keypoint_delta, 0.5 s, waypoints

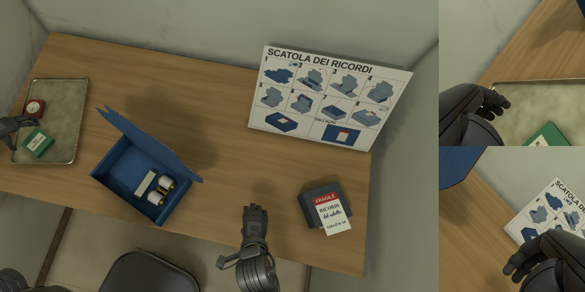R 70 855 86, 2 98 21, 9 -21 97, 26, tips 12 20 105, 18 58 105, 3 59 105, -11 59 102, -23 61 92. L -637 902 356, 7 99 9, -59 11 -80, 81, tips 12 13 102, 18 -92 103, 3 -93 104, -10 -93 100, -23 -86 87. Base. Camera 1769, -1 94 33, 100 1 0

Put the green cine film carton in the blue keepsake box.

R500500500501499505500501496t500500500m500501499r500501499l500500500 L504570511495492477494511479t500500500i500500500m500500500r500500501l499497498 B500500500
